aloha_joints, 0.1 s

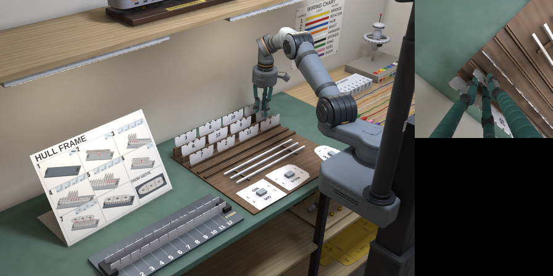R joints -9 27 57 61 -20 71 -128, 674 -132 74, 1 0 -100, -100 0 -1, 25. Torso joints 808. Base. Camera -618 1292 1125, 64 -56 -53, -65 -76 1
[-0.151, 0.477, 1.002, 1.073, -0.347, 1.247, -2.239, 0.20, 0.808, 0.000, 0.000, 0.000]

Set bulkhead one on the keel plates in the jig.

[-0.150, 0.476, 1.001, 1.075, -0.346, 1.246, -2.247, 0.00, 0.808, 0.000, 0.000, 0.000]
